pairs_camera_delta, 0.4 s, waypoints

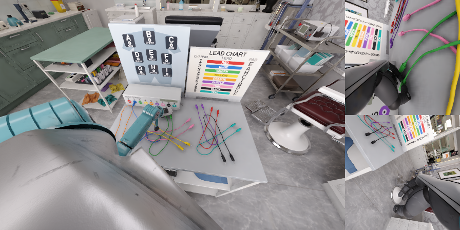R 504 299 301, 42 63 66, 14 -76 64, 24, tips 15 27 124, 21 66 125, 4 66 125. L -55 -2 787, -25 18 95, -88 37 -30, 2, tips 18 -34 106, 20 -58 107, 6 -43 73. Base. Head 43 50. Camera 601, 0 -64 -76

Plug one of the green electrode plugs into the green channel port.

R: position x=+0 y=+0 z=+0 thumb thumb_x=+0 thumb_y=+0 thumb_z=+0 index index_x=+0 index_y=+0 index_z=+0 middle middle_x=+0 middle_y=+1 middle_z=+0 | L: position x=+0 y=+2 z=+1 rotation rx=-0.3 ry=-0.1 rz=+0.1 grip=-2 thumb thumb_x=+3 thumb_y=-19 thumb_z=-10 index index_x=+3 index_y=+18 index_z=-11 middle middle_x=+0 middle_y=+0 middle_z=-4 | base forward=+0 left=+0 turn_left=+0.0
